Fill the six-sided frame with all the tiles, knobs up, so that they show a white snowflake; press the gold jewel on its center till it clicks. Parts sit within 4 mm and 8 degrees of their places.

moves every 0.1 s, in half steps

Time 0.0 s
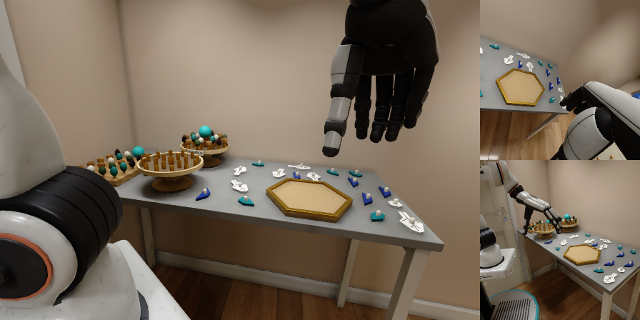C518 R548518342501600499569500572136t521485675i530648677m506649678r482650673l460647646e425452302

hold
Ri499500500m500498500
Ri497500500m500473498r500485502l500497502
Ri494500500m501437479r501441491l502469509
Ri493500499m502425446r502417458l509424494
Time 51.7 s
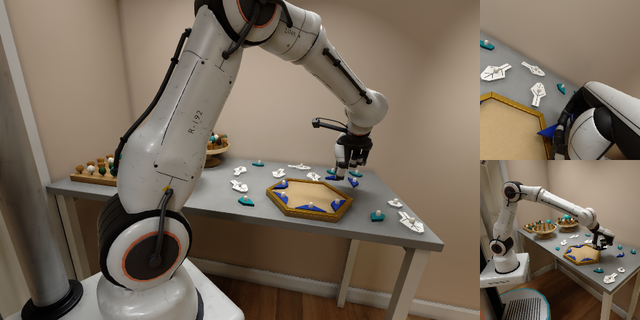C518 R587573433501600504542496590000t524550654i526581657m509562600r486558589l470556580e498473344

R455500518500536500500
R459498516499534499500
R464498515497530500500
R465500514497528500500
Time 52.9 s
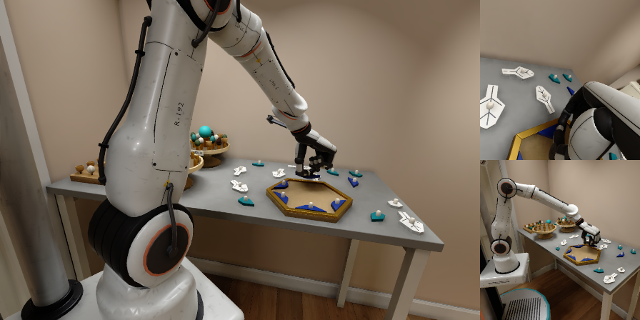C518 R565576443504600502588496548000t524550654i526581657m509562600r486558589l470556580e482468345

R493524502
R499514499
hold
R500498497
hold
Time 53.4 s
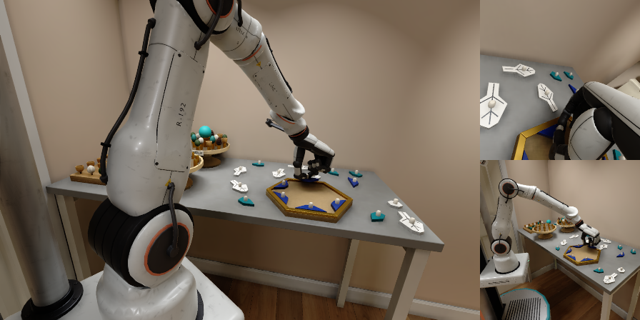C518 R564579443503600502588496547000t524550654i526581657m509562600r486558589l470556580e482469346

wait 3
R500498497
hold
hold
R500500497501500496500
R500504497
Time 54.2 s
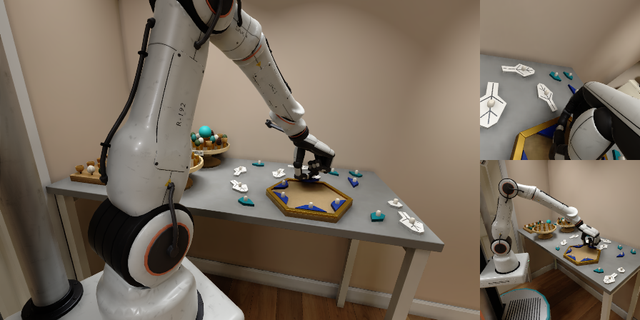C518 R564580443505600502588494547000t524550654i526581657m509562600r486558589l470556580e482468346

R500508497503500497500
R501510499501500499500
R500512500
R499512501t500501500
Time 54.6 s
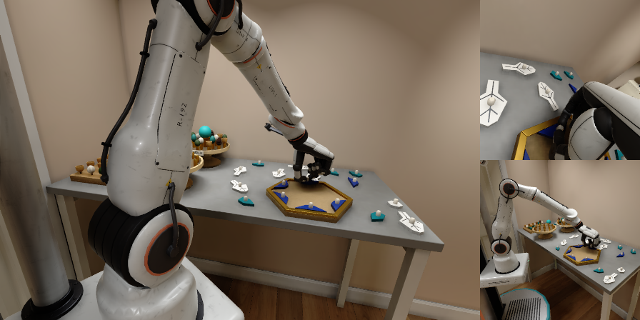C518 R565582444506600503588494547000t524550654i526581657m509562600r486558589l470556580e483469347

Ri500499500
R499502499t500499500i500501500
R499500499t500498500i500502500
Rt500498500i500502500
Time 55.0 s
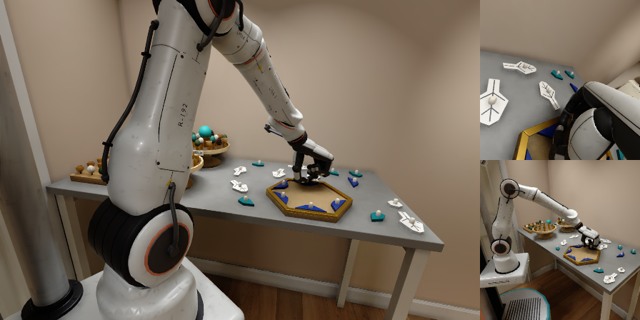C518 R564583444506600503588494547002t524548654i526582657m509562600r486558589l470556580e483469348

Rt500497500i499503500
Rt500496500i499503500
hold
Ri500501500
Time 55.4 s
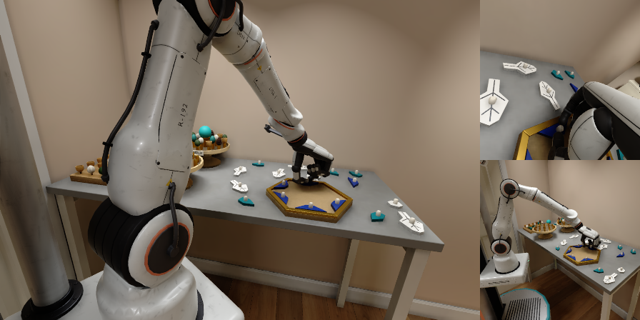C518 R564583444506600503588494547008t524545654i525585657m509562600r486558589l470556580e483469348

R500492497t500501500
R501482499
R510468501500496500500i500502500m500500502r500500502l500500501
R521458504500490500500m500500503r500500503l500500503
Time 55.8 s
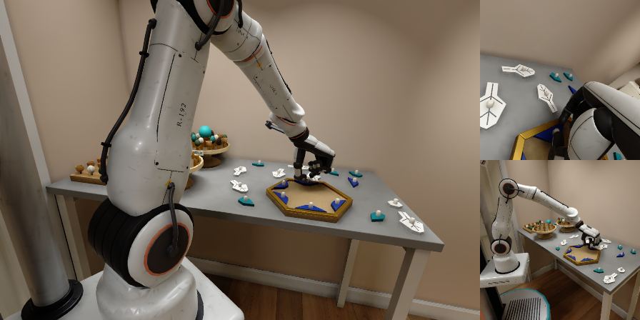C518 R566579444506600503587494549007t524546654i525587657m509562601r486558590l470556581e483469347

R540464508500482500500m500500503
R557480513500478503500m500500503r500500502l500500502
R567492514500474503500r500499502
R568494515501474501500l501500501
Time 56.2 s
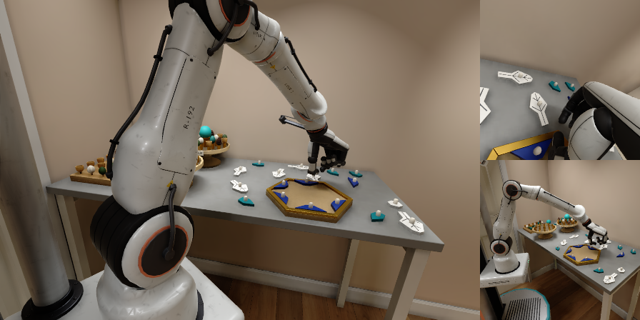C518 R578575447504600503578495563008t524546654i525588657m509562605r486557593l469556584e488471349

R567494514503474500500
R567498514503474500500m500500501
R571498515503472500500
R574498518503470500500
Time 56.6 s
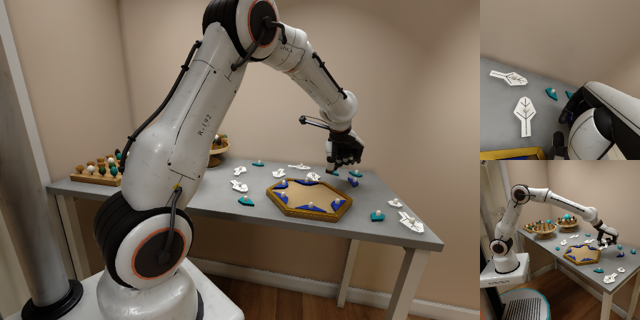C518 R593575451503600503563496577008t524546654i525588657m509561605r486557593l470556584e500477354

R578500519503470500500
R584500519503468500500
R587504519503466500500
R574516518503470500500
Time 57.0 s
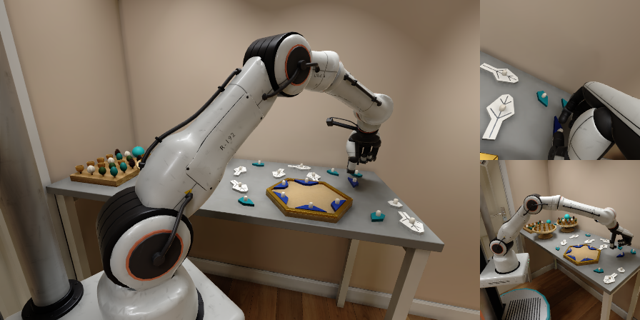C518 R611576456501600503543497590008t524546654i525588657m509561605r486557593l470556584e516490360

R557524513503478500500
R533526506501488499500
R513520501
hold
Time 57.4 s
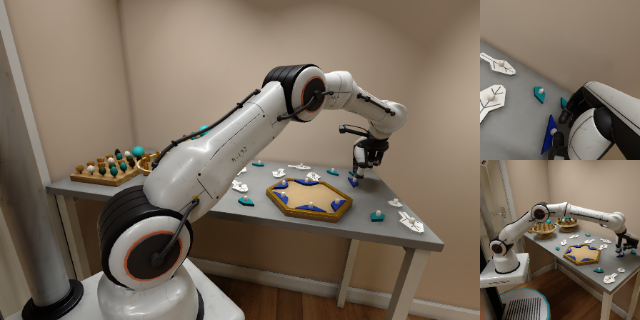C518 R617581457501600503535497594008t524546654i525588657m509561605r486557593l470556584e525501363

R499502499
hold
hold
hold
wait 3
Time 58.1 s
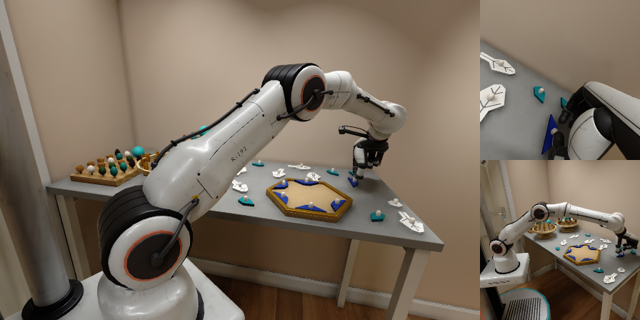C518 R617581457502600504535496593008t524546654i525588657m509561605r486557593l470556584e525501363

R499506501
R499516501
R499524501
R499524499t500502501i500497500
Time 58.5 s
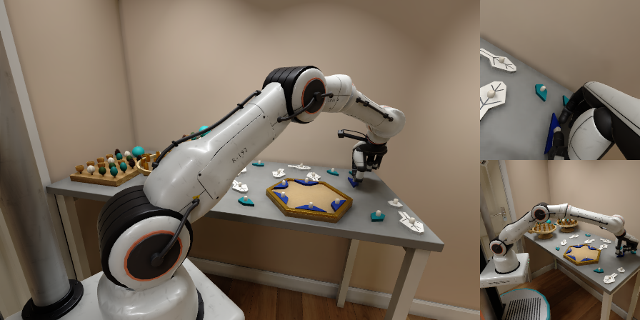C518 R617585458502600504535496593007t524546654i525588657m509561605r486557593l470556584e526502364

R499518499t500505501i500495500
R499512499i500495500
R499506499t500504500i500494500
Rt500503500i501494500
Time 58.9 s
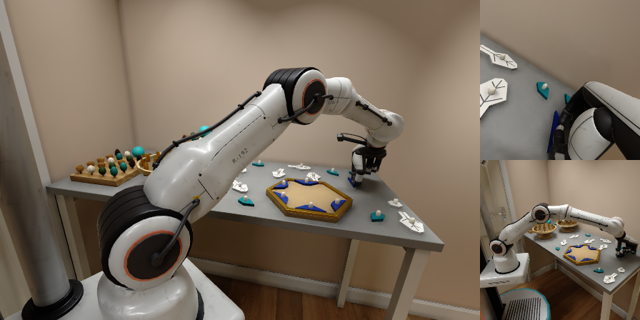C518 R617588458502600504535496593000t524551655i525582657m509561605r486557593l470556584e526503364

Rt500499499i500499499
Rm500500498r500500498l500500499
Rt500500499m500500496r500501497l500500497
Rt500501500i500499500r500501497
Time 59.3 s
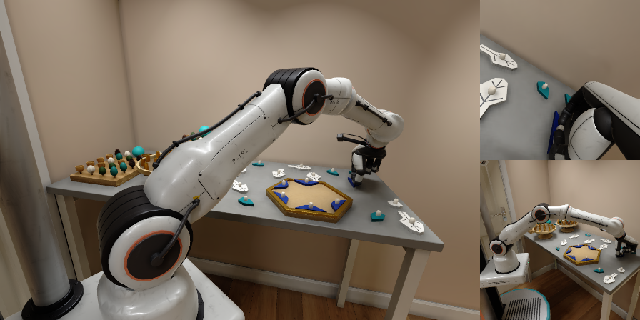C518 R617588458502600504535496593001t524550654i526582656m509562602r486558591l470556582e526503364

Rm500500497r500501497l500500498
hold
R499498499
R499488499
R499476499
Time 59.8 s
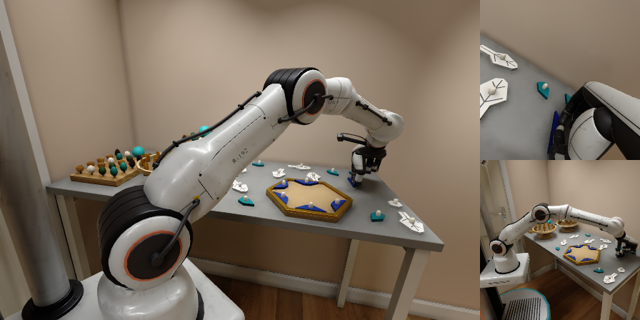C518 R617587458501600504535496593000t524550655i526582657m509562600r486558589l470556581e526502364

R496458496500506500500
R493450493500514500500
R487456490501524499500
R483468486500532500500
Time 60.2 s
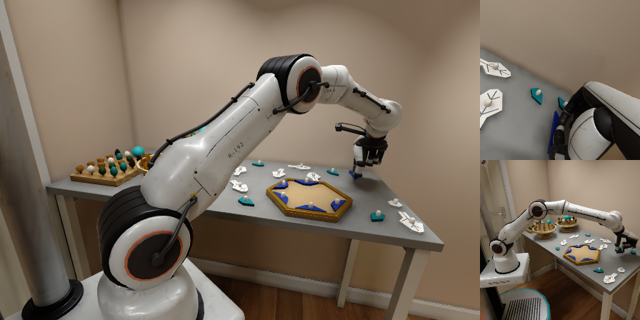C518 R616579456502600504545495589000t524550655i526581657m509562600r486558589l470556581e521496362

R480476483499536501500
R480480483499538499500
R480486483499540499500
R480488483499538499500
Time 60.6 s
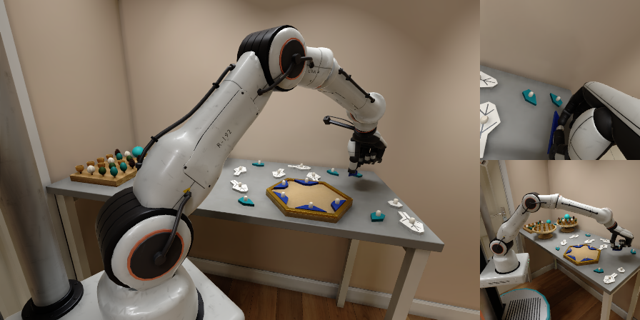C518 R612575453503600504568495573000t524550655i526581657m509562600r486558589l470556581e512487360

R480490483497538500500
R478490485497540500500
R480492483496540499500
R480494483496538499500
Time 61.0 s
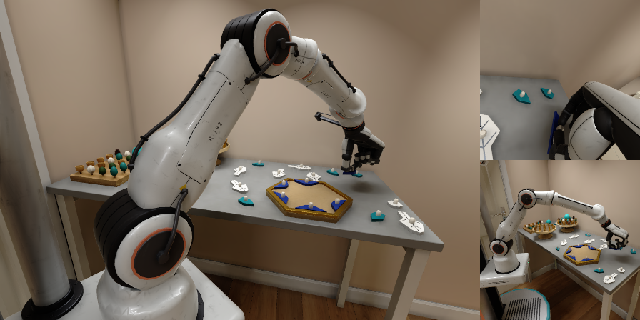C518 R608573450503600503586495550000t524550655i526581657m509562600r486558589l470556581e506482359

R481496482497538500500
R483496483497540500500
R480496483497540500500
R478498485497540500500
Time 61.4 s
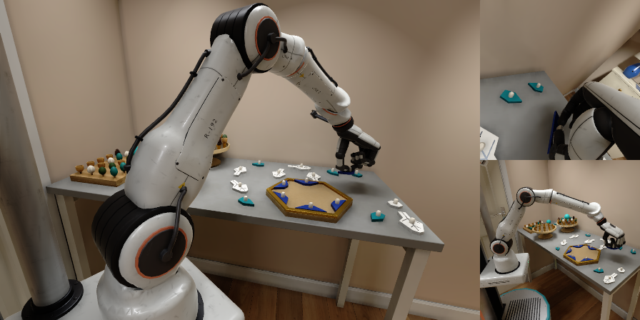C518 R604572447504600502597496523000t524550655i526581657m509562600r486558589l470556581e501480360

R480498483497538500500
R483498483497538500500
R481498485497540500500
R480500483497540500500
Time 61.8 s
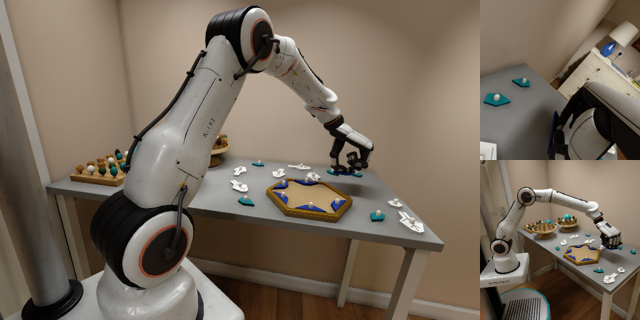C518 R600572443504600501600496494000t524550655i526581657m509562600r486558589l470556581e499481363

R480500483497538500500
R480500483497538500500
R481500485496538502500
R481500485497540503500
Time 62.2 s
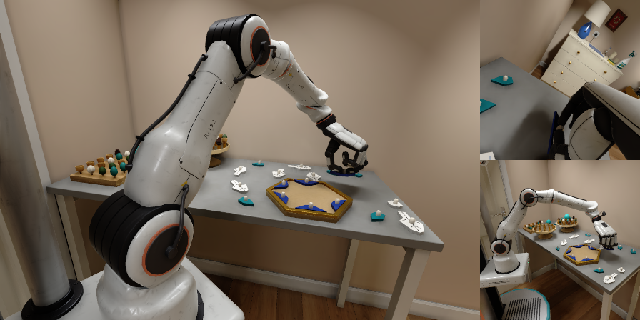C518 R596572440505600499594495467000t524550655i526581657m509562600r486558589l470556581e499483366

R481500485499540501500
R480500483499538501500t501502499i500498499m500500499l501501499
R480502483497538503500
R481502485497540503500
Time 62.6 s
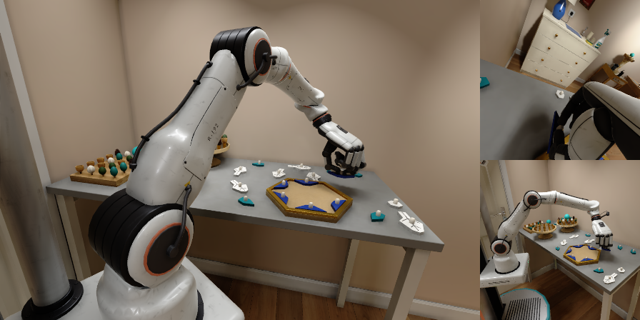C518 R592572437504600498580496441000t524550654i526581657m509562600r486558589l470557580e500486371

R481504485499540501500
R480502483499538501500
R480502483499538501500
R481504485497540503500
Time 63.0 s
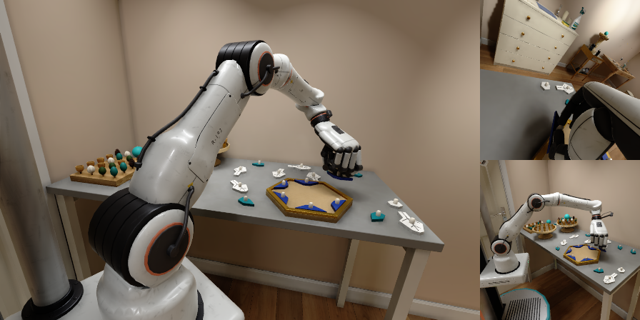C518 R588572433504600497560496420000t525550654i526581657m509562600r486558589l470557580e503491375

R481506485497540503500
R480506483500540503500
R480506483500538503500
R483508483499536501500
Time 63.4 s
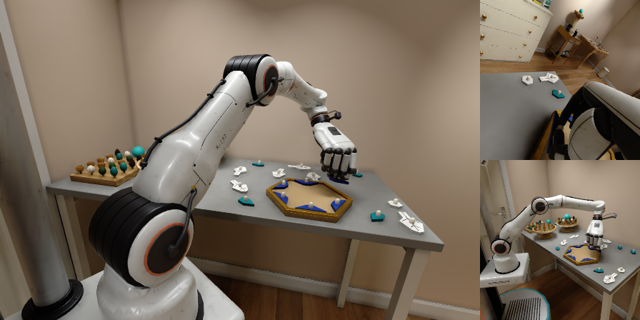C518 R584573430502600497534496406000t525550654i526581657m509562600r486558589l470557580e506496378

R486514486499534501500
R487516488500528503500
R491522492500518503500
R496524496
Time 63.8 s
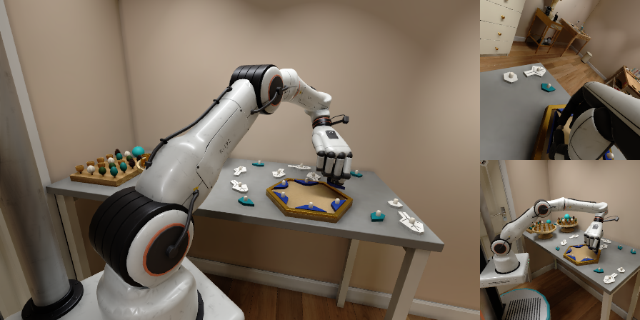C518 R581577428501600496514496401000t525550654i526581657m509562600r486558589l470557580e509501380

R497516497
R498502496499500501500
hold
hold
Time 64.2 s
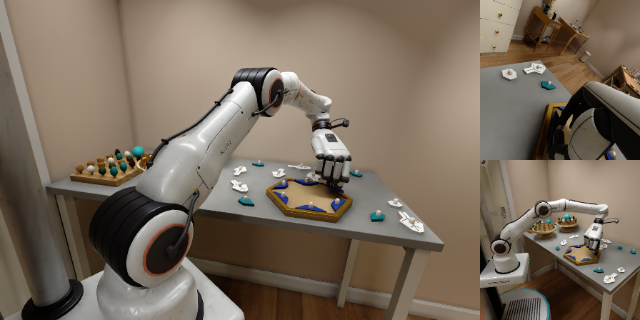C518 R581579428500600495514495401000t525550654i526581657m509562600r486558589l470557580e509502381

hold
hold
R499502499501498499500
R500504497501498496500
R498504496500498494500
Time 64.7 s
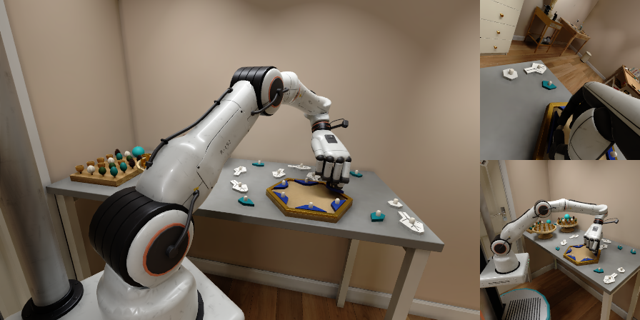C518 R581580428502600496515495401000t525550654i526581657m509562600r486558589l470557580e509501380

R498504496500498494500
R498508496
R500510497501498499500
R501512499
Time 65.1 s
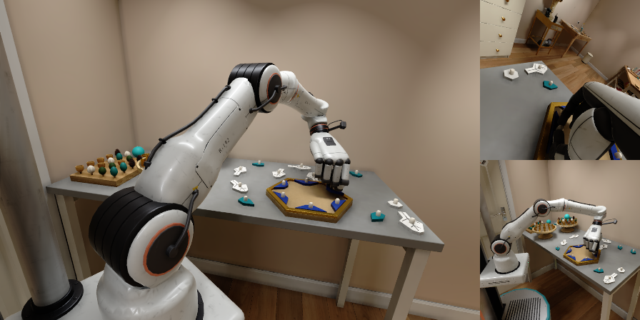C518 R581582427504600496516495401000t525550654i526581657m509562600r486558589l470557580e508499380

R501508499t500501500
R501506499i500499500
R501504499t500499500i500501500
Rt500498500i500502500
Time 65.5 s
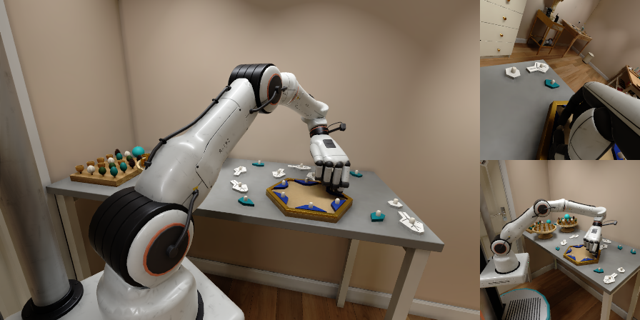C518 R582583428504600496516495401001t524550654i526582656m509562600r486558589l470557580e508500380

Rt500497500i500502500
Rt500497500i499503500
Rt500496500i499504500
hold
R499492499t500497501i499503501
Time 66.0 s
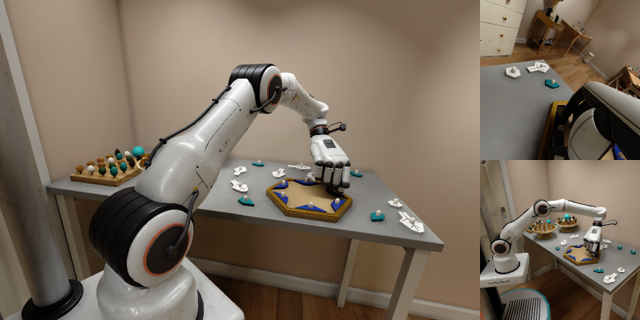C518 R582584428504600496516495401006t524546654i525585656m509562600r486558589l470557580e508500380

R500482497
R505468491i500501500m500500501r500500501l500500501
R515460481t500501500m500500503r500500503l500499502
R535464464t500502500l500500502
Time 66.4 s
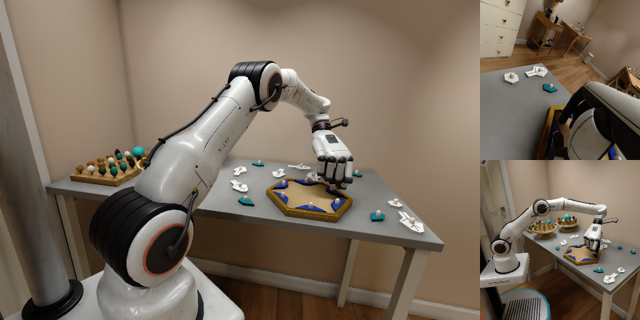C518 R583578426504600496516495401009t524544655i525587657m509561601r486558590l470556581e508498379

R555478442500502503500m500500503r499500503l500500502
R571490426m500500503r499499502l500500502
R576496421r500499502
R577498419499500501500l501499501
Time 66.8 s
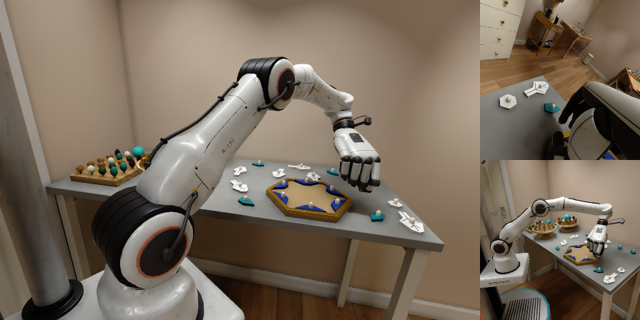C518 R597575412503600496516496401007t524546655i525587656m509561604r486557593l469556584e514497372

R577498422
R577498422500502500500
R575500422500502500500
R566508431
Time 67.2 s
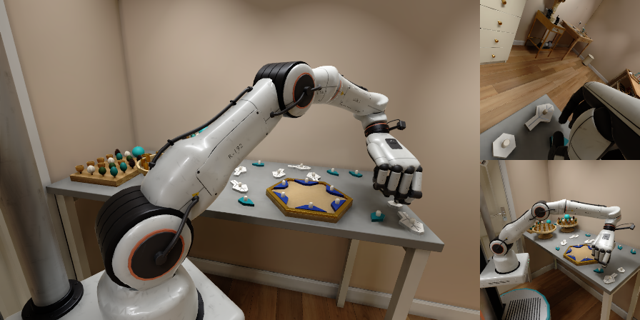C518 R614575395501600496515496401007t524546655i525587656m509561605r486557594l470555584e522500367

R554518444
R533522465
R514524486
R503516497499500499500
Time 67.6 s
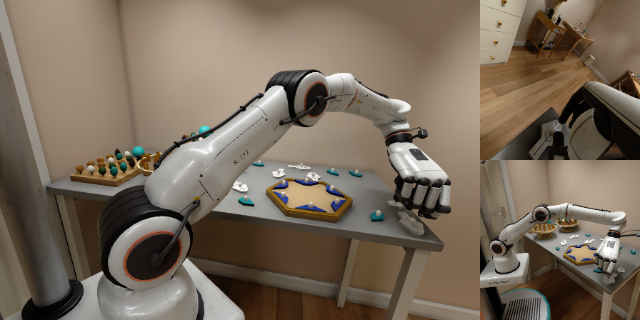C518 R623580387500600496515496401007t524546655i525587656m509561605r486557594l470555584e527504364

hold
R499498499
hold
hold
R499504499
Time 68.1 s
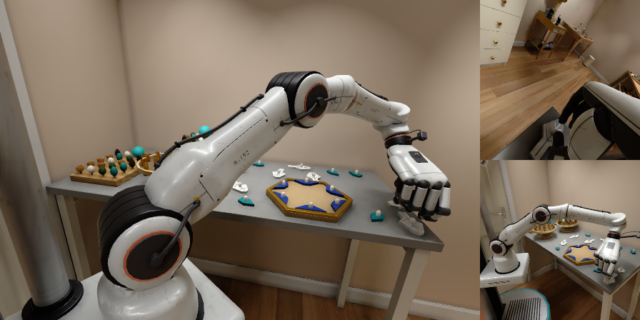C518 R623581387500600495515495401007t524546655i525587656m509561605r486557594l470555584e527504364

R497514500
R496522499
R497524497t500501500i500499500
R499520499t500505500i500495500
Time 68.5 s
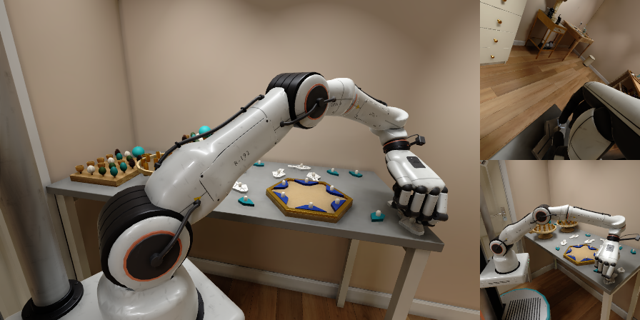C518 R622585387501600495515495401007t524546655i525587656m509561605r486557594l470555584e528505364

R499514499
R499508499t500504500i501495500
Rt500503500i501495500
Rt500498500i500499500
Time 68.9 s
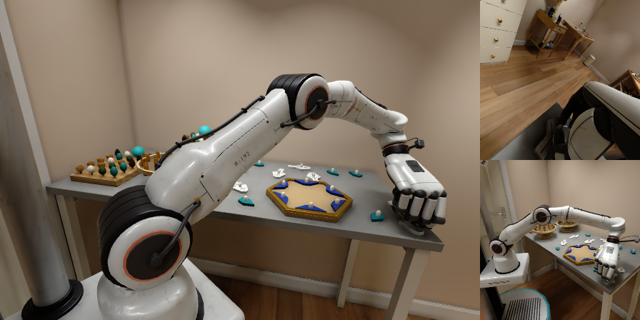C518 R623587387501600495515495401000t524551655i526582657m509561605r486557594l470555584e528505364

Rt500500499i500499499m500501499r500500498l500500499
Rm500500496r500500496l500501497
Rt500503499i500498499m500500495r500500496l501500496
Rm500500496r500500496l501501497
Rm500501497r500501497l500501497
